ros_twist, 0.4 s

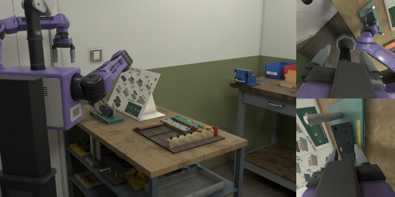R 552 -92 63, 43 -40 -81, -59 55 -59, 53. L 461 90 361, 0 0 -100, 0 -100 0, 94. Base. Camera -1212 -800 621, 94 23 -26, 23 -97 -1

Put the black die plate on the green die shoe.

right_twist: {linear: {x: 0.012, y: -0.012, z: -0.022}, angular: {x: 0.01, y: 0.02, z: 0.00}}
right_gripper: {position: 0.053}
left_twist: {linear: {x: 0.000, y: 0.000, z: 0.000}, angular: {x: 0.00, y: 0.00, z: 0.00}}
left_gripper: {position: 0.094}
cmd_vel: {linear: {x: 0.000, y: 0.000}, angular: {z: 0.000}}
